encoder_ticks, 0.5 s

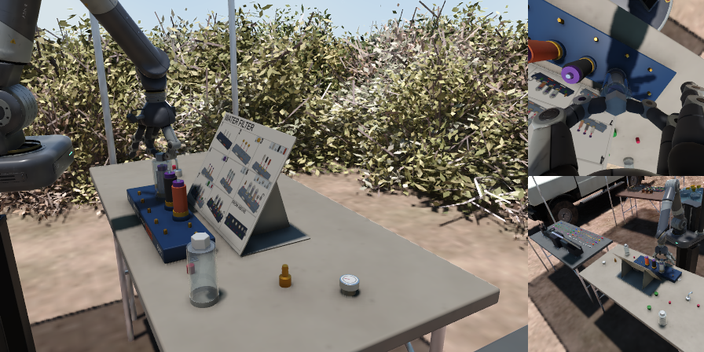R joints -1 12 25 132 -19 44 -109, 410 156 176, 0 0 -100, -63 78 0, 25, tips 0 -26 157, 30 111 168, 0 23 159, -30 112 167. Torso joints 853. Base. Camera 495 -1127 518, 17 94 -31, 98 -19 -2
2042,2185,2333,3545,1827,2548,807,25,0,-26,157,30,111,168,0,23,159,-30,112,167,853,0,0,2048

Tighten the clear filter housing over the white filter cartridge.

1946,2177,2233,3546,1859,2544,1441,11,0,-8,149,30,99,175,0,-3,144,-30,97,175,853,0,0,2048
